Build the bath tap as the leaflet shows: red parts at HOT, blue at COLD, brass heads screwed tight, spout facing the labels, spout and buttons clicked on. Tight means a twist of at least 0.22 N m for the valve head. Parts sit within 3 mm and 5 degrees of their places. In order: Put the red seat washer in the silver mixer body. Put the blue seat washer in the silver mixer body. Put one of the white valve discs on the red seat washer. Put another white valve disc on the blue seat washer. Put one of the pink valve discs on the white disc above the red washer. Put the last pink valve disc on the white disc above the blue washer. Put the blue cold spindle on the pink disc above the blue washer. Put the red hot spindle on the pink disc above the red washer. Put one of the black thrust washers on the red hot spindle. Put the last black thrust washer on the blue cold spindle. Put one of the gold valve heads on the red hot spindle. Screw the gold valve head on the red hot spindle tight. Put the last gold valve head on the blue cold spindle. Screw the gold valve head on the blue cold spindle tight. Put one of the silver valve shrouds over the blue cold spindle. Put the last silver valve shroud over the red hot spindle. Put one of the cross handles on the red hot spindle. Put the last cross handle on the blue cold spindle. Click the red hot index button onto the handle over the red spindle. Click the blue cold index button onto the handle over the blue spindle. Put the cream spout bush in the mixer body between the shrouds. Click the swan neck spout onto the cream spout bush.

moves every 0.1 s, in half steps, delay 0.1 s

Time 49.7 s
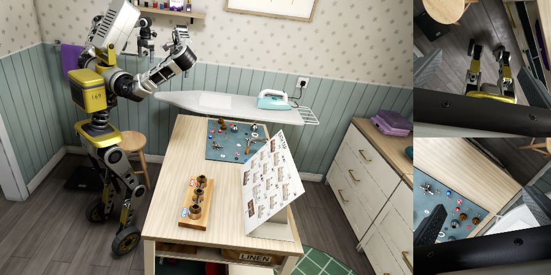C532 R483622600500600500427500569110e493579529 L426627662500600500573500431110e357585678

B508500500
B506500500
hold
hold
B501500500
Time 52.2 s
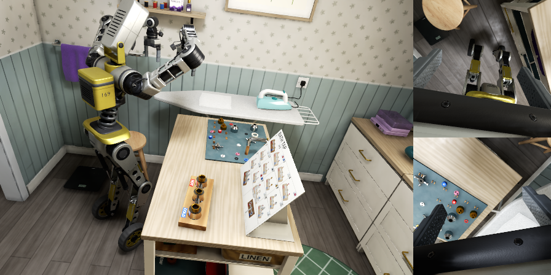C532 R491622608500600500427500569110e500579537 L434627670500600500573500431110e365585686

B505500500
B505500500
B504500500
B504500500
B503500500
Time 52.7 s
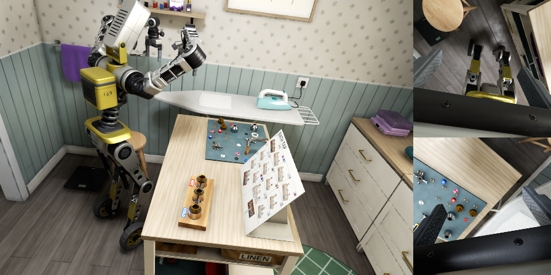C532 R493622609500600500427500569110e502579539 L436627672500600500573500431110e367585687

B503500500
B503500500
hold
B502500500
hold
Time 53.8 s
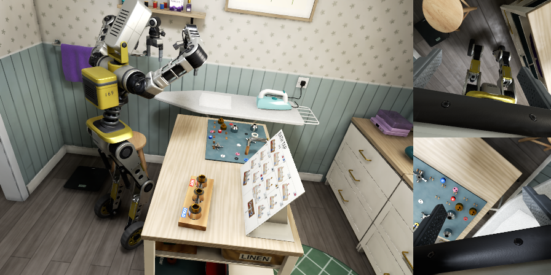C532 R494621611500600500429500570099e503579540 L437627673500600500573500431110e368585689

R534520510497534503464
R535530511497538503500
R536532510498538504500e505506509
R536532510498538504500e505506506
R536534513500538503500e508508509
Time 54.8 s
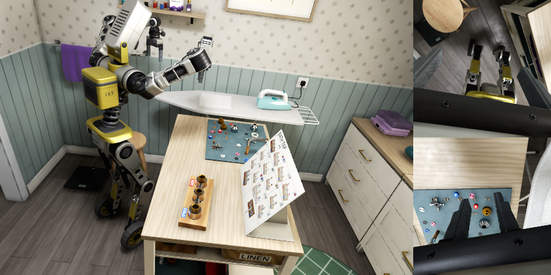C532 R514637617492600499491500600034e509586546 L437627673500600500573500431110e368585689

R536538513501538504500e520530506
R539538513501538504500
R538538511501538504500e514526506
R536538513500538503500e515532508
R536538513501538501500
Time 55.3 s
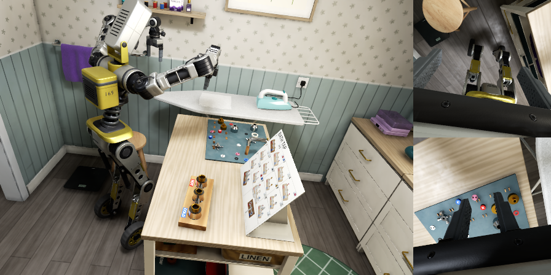C532 R523647620488599503523500597034e513592548 L437627673500600500573500431110e368584689

R536538513503538503500
R538538511503538503500
R538538511503538503500
R538540514503538503500e512532507
R538540514503538503500
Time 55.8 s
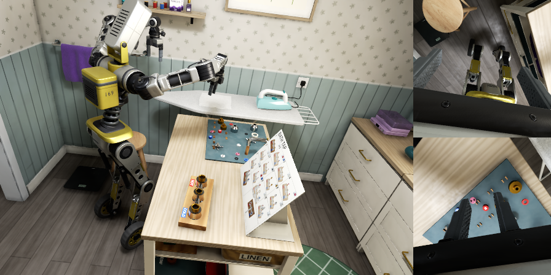C532 R534658623487599509559500581034e517600551 L437627673500600500573500431110e368585689

R539538513503538503500
R539536513504538502500
R538538514504538502500
R539540513504538502500
R539540513504538502500
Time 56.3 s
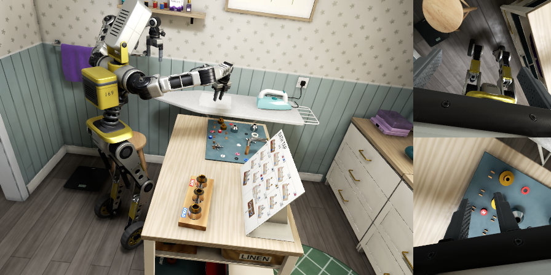C532 R544668627489598516583500555034e518606554 L437627673500600500573500431110e368585689

R538538511504538502500
R536538513504538502500
R539538513504538502500
R541538514506538500500
R541538514504538499500
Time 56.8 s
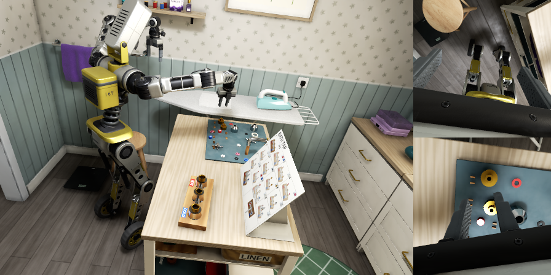C532 R555679630494597523597501523034e519612558 L437627673500600500573500431110e368585689

R541540511504538499500
R541542511504538499500
R541544511504538499500
R539546513504536499500
R536546510504534499500
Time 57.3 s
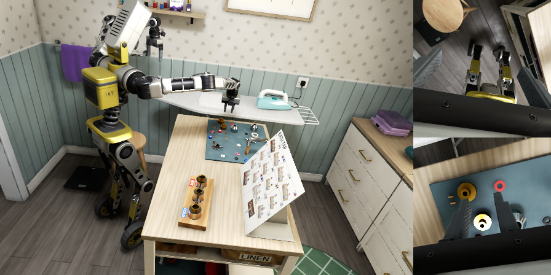C532 R564689633502596527600500491034e520618564 L437627673500600500573500431110e368585689

R529540508503528500500
R520532506501518499500
R511522503501510499500
R507516502501506499500
R503510500
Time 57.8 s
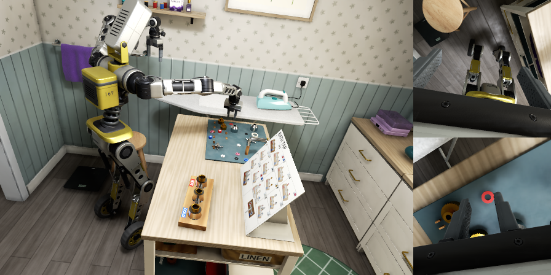C532 R571699635509596527595500470034e519625570 L437627673500600500573500431110e368585689

R500508500
hold
hold
hold
R503512500
R507528502
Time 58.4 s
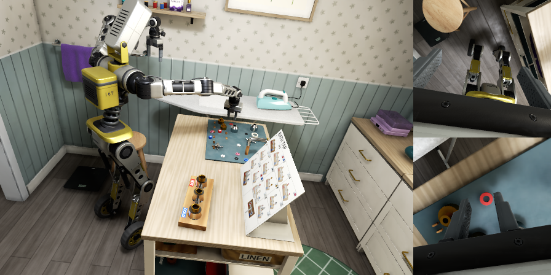C532 R571700635509596528595500468034e519626570 L437627673500600500573500431110e368585689

R506536500
R503536500
R501528499
R500518500
R501510501
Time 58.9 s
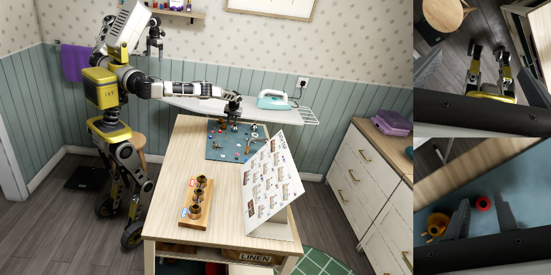C532 R572709635509596528595500469034e518632573 L437627673500600500573500431110e368585689

R501506501
R500506500
hold
hold
R500500500500500500484
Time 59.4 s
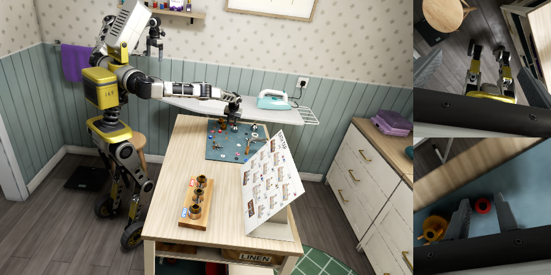C532 R572710635509596528595500469034e517633574 L437627673500600500573500431110e368585689

hold
hold
hold
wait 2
R499474499
R496448490
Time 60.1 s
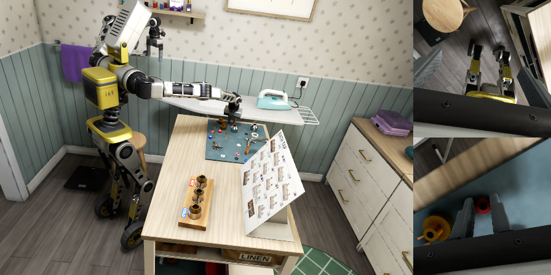C532 R572710635509596528595500469022e517633574 L437627673500600500573500431110e368585689

R488432464
R479434437500496500500
R473446416500494500500e512454384
R468460404500494503500e501470378
R465474398500494503500e493490378
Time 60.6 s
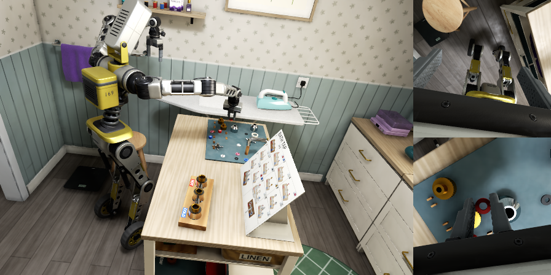C532 R567693618509595528596499471022e521618548 L437627673500600500573500431110e368585689

R464484397499492501500e483506379
R465490396500492500500
R468490396500494500500
R467492394499494501500
R465494396499494501500
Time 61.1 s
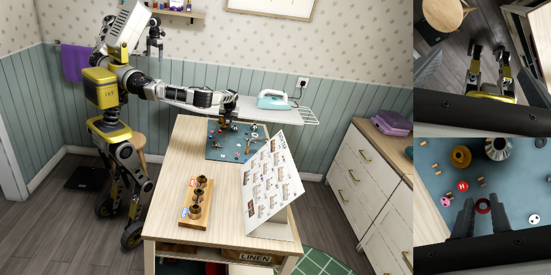C532 R558690591507595529597499477022e513622517 L437627673500600500573500431110e368585689

R465494396499494501500
R467492394499492501500
R467492394499492501500
R467492394500494500500
R467492394500494500500e426546441
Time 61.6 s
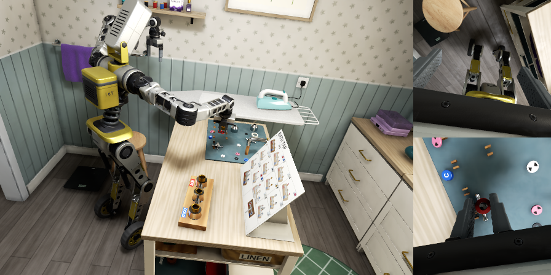C532 R549687563506595529599499483022e496632495 L437627673500600500573500431110e368585689

R467494394499492501500e422550449
R467494394499492501500
R467492394499494501500
R465492393499494501500e429524471
R467492394499494501500e431522476
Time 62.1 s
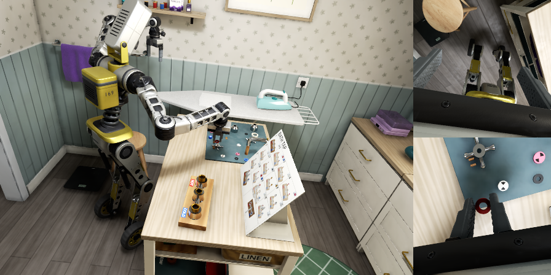C532 R540685535504595530599499489022e475642484 L437627673500600500573500431110e368585689

R467494394499494501500e436516481
R467494394499492501500e441510484
R467492394500492500500e447506487
R465492396500494500500e448486486
R465492396499494501500e454472486
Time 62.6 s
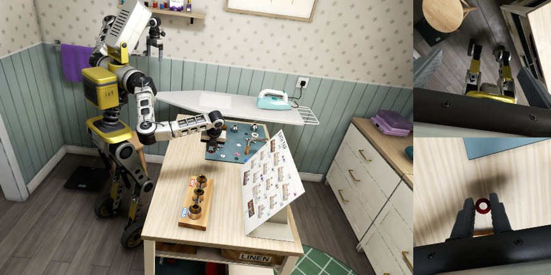C532 R530683507502595530600499495022e459644479 L437627673500600500573500431110e368585689

R467492397499494501500e462472489
R467496397500494500500e466468490
R468500398500494500500e473470492
R473506413499494501500e483482497
R478510433e493494498
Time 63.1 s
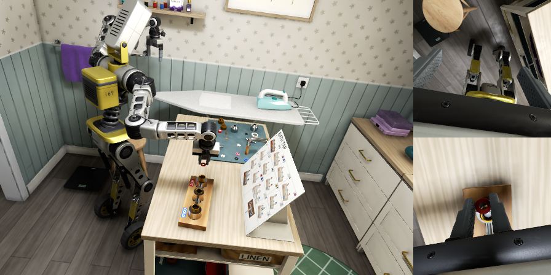C532 R522683481500595530600500501022e451637477 L437627673500600500573500431110e368585689

R486512456499498499500
R491514476499498499500
R498512489
R500508494
R501506499
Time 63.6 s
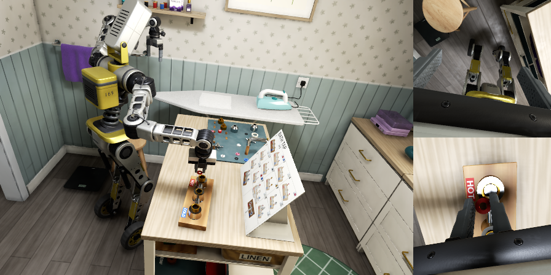C532 R520685474500596529600500503022e450637477 L437627673500600500573500431110e368585689

hold
hold
hold
R509500497
R517500498
R517502498
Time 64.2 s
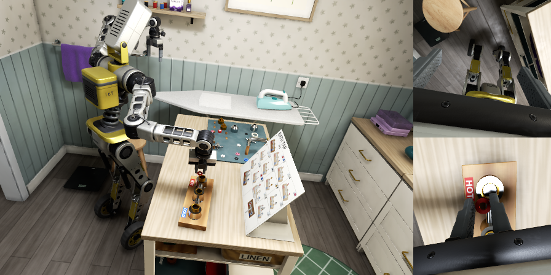C532 R520686474500596529600499502022e451637477 L437627673500600500573500431110e368585689

R511502498
R506502497
hold
hold
R500502500
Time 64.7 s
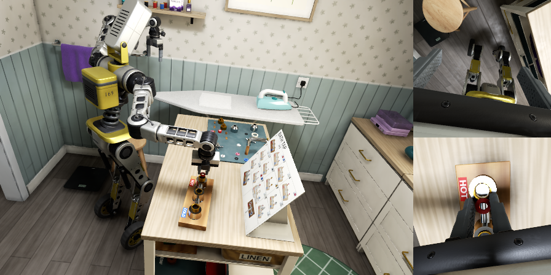C532 R523686473500596529600500502022e454637477 L437627673500600500573500431110e368585689

hold
R500500500
R500500503
R501510513501500501500
R499520523
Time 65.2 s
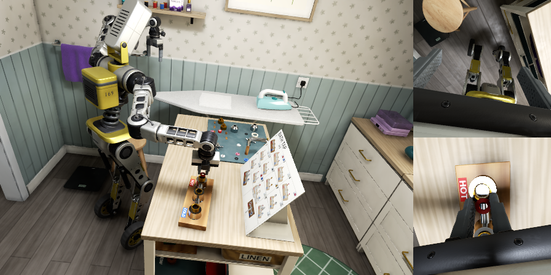C532 R523687474499596529600500502022e454637477 L437627673500600500573500431110e368585689

R501526521
R500524514
R500520508
R500512503
R500508500
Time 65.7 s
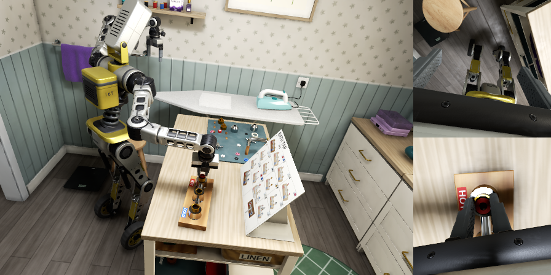C532 R523693478499595530600500502022e453639477 L437627673500600500573500431110e368585689

R500504497500500500510
R500502500500500500507
hold
R500500500
hold
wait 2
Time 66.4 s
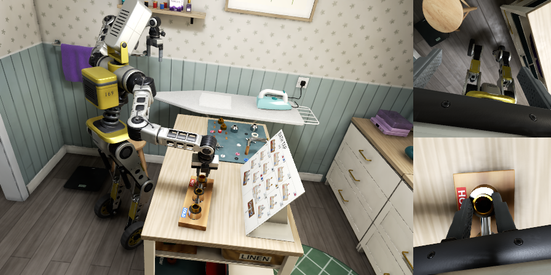C532 R523694477499595530600500502029e453639477 L437627673500600500573500431110e368585689

R511484512497504500500e508500500
R526468525496508501500e516496502
R547470547493512501500e532490502
R564480563492518500500e547492506
R573488572490520501500e558488509
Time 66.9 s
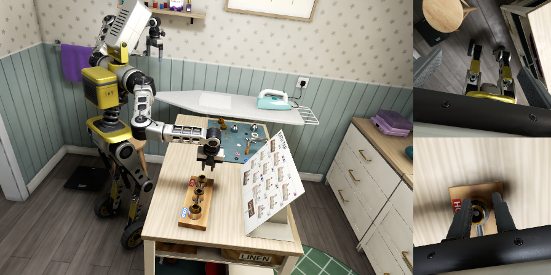C532 R532688486501597525600501493029e460638478 L437627673500600500573500431110e368585689

R574492573490522501505e565488513
R573496575490522501500e573488519
R573496575490522501500e576486525
R573498572490522501500e578482531
R573498572490520501500e582480538
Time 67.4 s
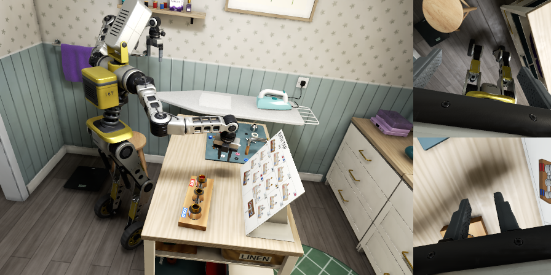C532 R550687504503599516597501475034e475635482 L437627673500600500573500431110e368584689

R571498573489520502500e582480547
R571500573490522504500
R573498575491522503500
R571500573491522503500
R571504573490520504500
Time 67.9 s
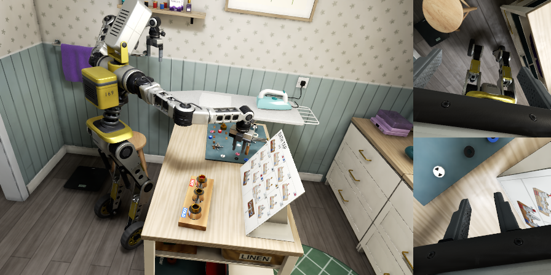C532 R571686526502600506589501455034e502628500 L437627673500600500573500431110e368584689

R567516569490520504500
R551540554494514503500
R533558532496510501500
R515556513
R506540503
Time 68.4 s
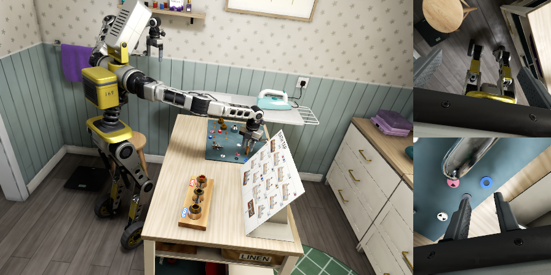C532 R583696538499600500583501444034e514627519 L437627673500600500573500431110e368585689

R501524499
R500516500
R500510500
R499506499
hold
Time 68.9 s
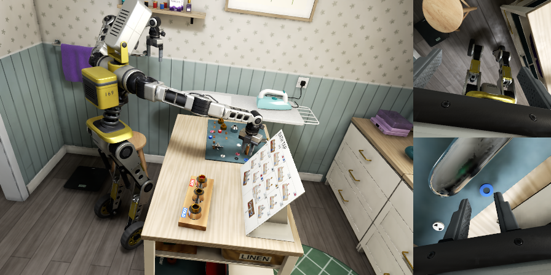C532 R583701538500600500583500445034e515629521 L437627673500600500573500431110e368585689

hold
hold
R506512497
R510526493
R509534495
R506532497
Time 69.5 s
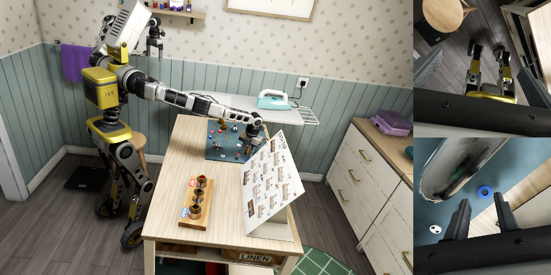C532 R584705537500600500583500445034e516631524 L437627673500600500573500431110e368585689

R503526500
R500518500
R500510500
R500506500
R500504500
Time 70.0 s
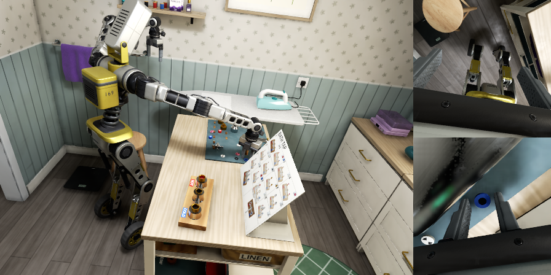C532 R584710537500600500583500445034e517633526 L437627673500600500573500431110e368585689

hold
R500502500
R500500500500500500485
hold
R500500500
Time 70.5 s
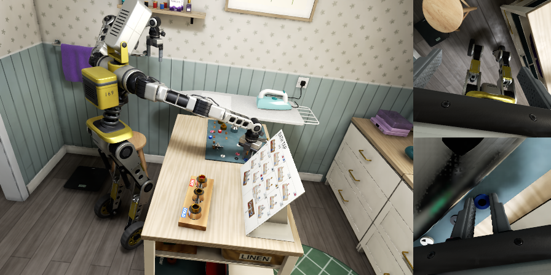C532 R585711537500600500583500445021e517633526 L437627673500600500573500431110e368585689

hold
hold
hold
R500474500
R500446500
R501416499
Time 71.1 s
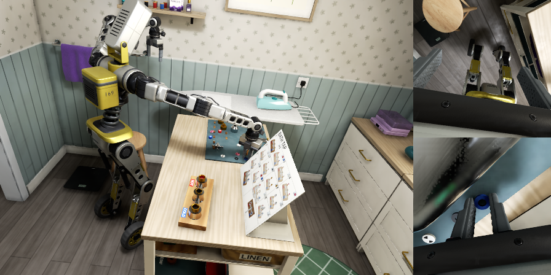C532 R585707537500600500583500445021e517633525 L437627673500600500573500431110e368585689

R499400499
R496394493
R488398481500502500500
R472420458500506500500
R456448432499508501500
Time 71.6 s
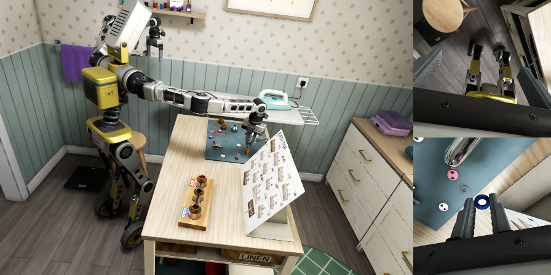C532 R582679533501600500582500443021e512624514 L437627673500600500573500431110e368585689

R446478413500510503500
R441498407501510501500
R439506406500512500500e436530431
R441506407500512500500e440536441
R441506410500510503500
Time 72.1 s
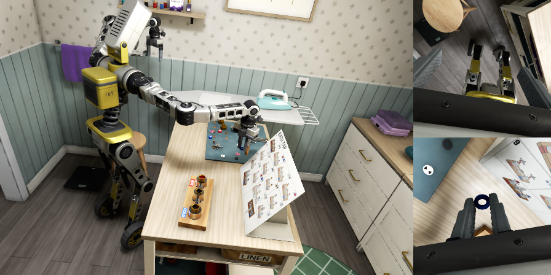C532 R567677508500600500576500435021e496631495 L437627673500600500573500431110e368585689

R439506409499510501500
R439506406499510501500
R441504407500512500500e442524467
R442506409500512500500e442514470
R441506407500510500500e440500471
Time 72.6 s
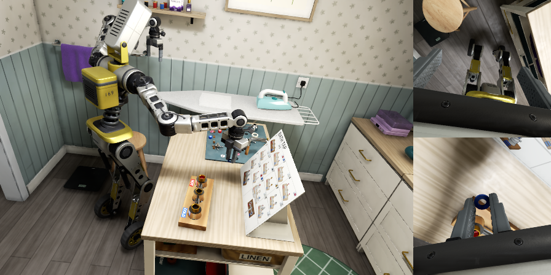C532 R551679484500600500569500428021e479637484 L437627673500600500573500431110e368585689

R439506406499510501500e447496476
R441504407500512500500e453504481
R442506409500512500500e457506486
R439506409500510500500e462498486
R441506407499510501500e466496490
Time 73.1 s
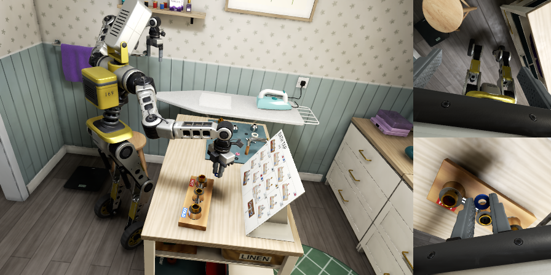C532 R535680459500600501562500421021e466637479 L437627673500600500573500431110e368585689

R441506407499510501500e472496493
R441510407500510500500e479496495
R444512410500512500500
R452518425499510501500
R462518442497506500500
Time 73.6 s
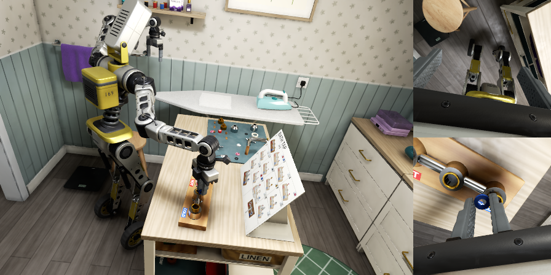C532 R520683436500600501554501416021e462635478 L437627673500600500573500431110e368585689

R476518462499504499500
R485516478
R495512491
R499508496499500501500
R501506499
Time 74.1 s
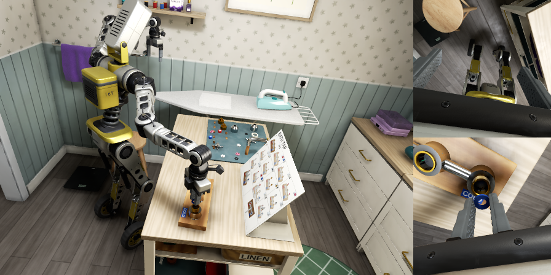C532 R516687430500600500552500415021e462635478 L437627673500600500573500431110e368585689

hold
R500502500
hold
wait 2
R504512504
R508526509
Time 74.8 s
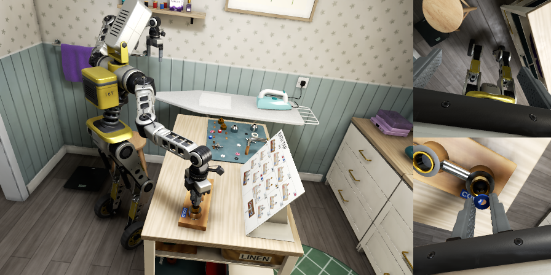C532 R516687430500600500552500415021e463635478 L437627673500600500573500431110e368585689

R507528507
R506524503
R501516501
R500512500
hold
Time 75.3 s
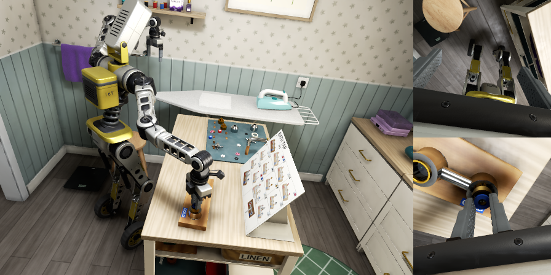C532 R517694431500600500552500415021e463638479 L437627673500600500573500431110e368585689

R500504500500502500508
hold
hold
hold
hold
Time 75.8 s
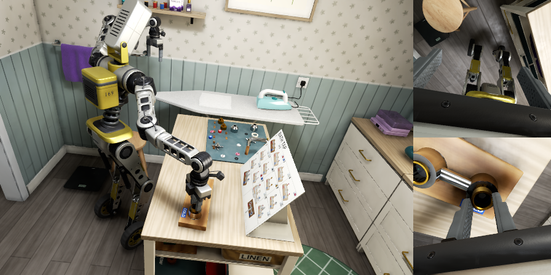C532 R517694431500600500552500414029e463639479 L437627673500600500573500431110e368585689

hold
R505484517e490504498
R511470541
R522472573
R528484594
R533494606e484518501
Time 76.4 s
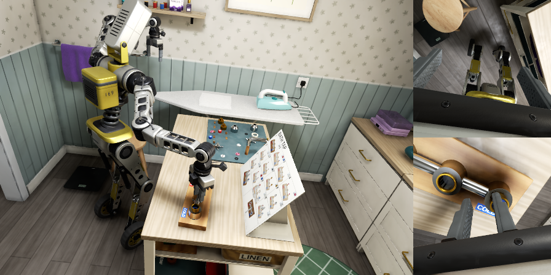C532 R521689445500600499552499414029e457640478 L437627673500600500573500431110e368585689

R533500609503500500505e496522504
R536504609
R537506607e514494500
R537506607
R537506607
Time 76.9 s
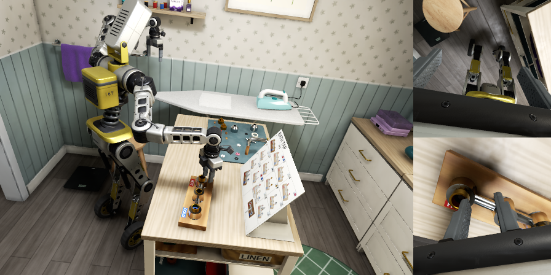C532 R530690471500600500552500414034e458642479 L437627673500600500573500431110e368585689

R540506607e542506510
R542506606e551504513
R543504605e556500516
R542504603e562494519
R543506602e564488522
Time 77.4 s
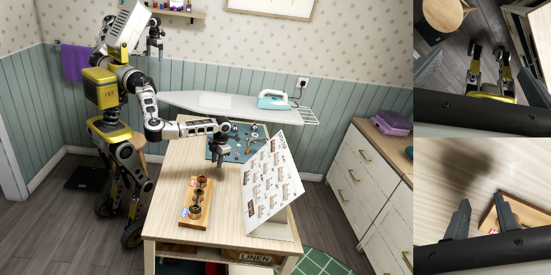C532 R542691502500600500552500414034e472641482 L437627673500600500573500431110e368585689

R545506603e570482528
R546504602e571474532
R548504601e576470541
R548506601e578466548
R549504602
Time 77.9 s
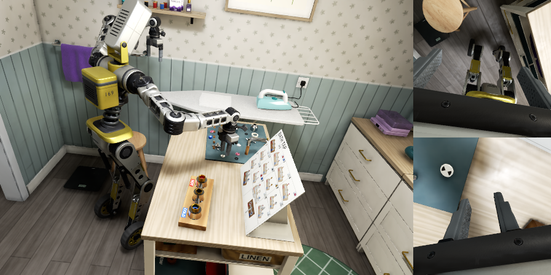C532 R554693529500600500552500414034e492634492 L437627673500600500573500431110e368585689

R549506599
R551504598
R551506598
R552508599
R551512595
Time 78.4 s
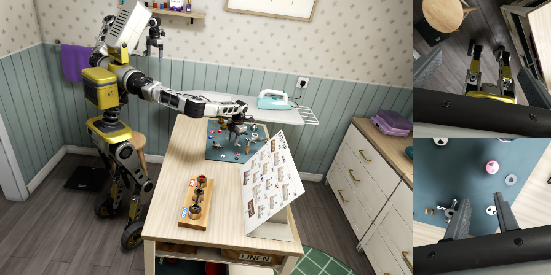C532 R567695556499600500552501414034e511624513 L437627673500600500573500431110e368585689

R548516587
R538518564
R525518542
R515516522
R507514510
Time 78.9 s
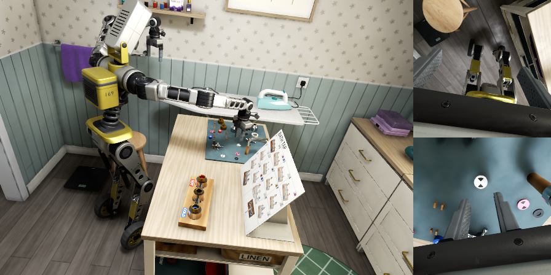C532 R576699571499600500552501414034e519624531 L437627673500600500573500431110e368585689

R503508503
R500506500
hold
hold
hold
